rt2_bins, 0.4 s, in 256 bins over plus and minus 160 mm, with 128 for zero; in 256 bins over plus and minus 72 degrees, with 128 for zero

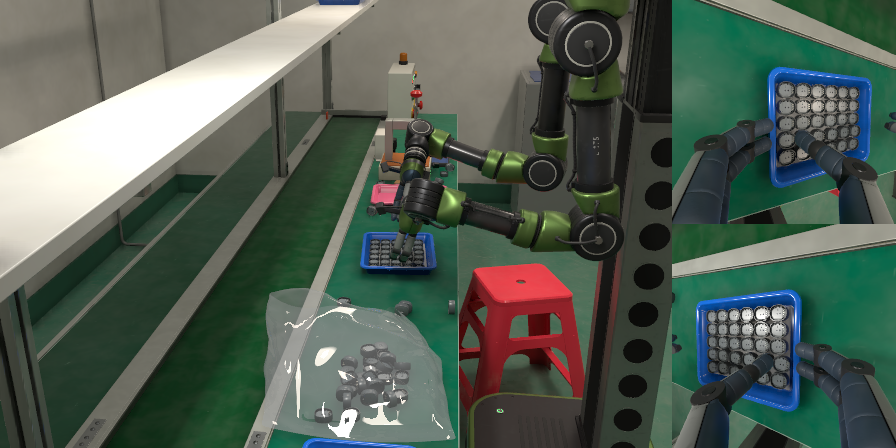R 443 -151 73, 23 39 -89, 18 -92 -36, 24, tips 0 -21 145, 12 20 146, -12 20 146. L 427 72 73, 28 -35 -89, -2 -93 36, 24, tips 0 21 145, 12 -20 146, -12 -20 147. Base. Camera 305 1668 749, 16 -92 -36, -99 -16 -2

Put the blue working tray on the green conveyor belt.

0 129 127 114 128 128 128 206 128 128 128 128 128 128 128 128 128 128 129 109 128 128 128 207 128 128 128 128 128 128 128 128 128 128 128 128
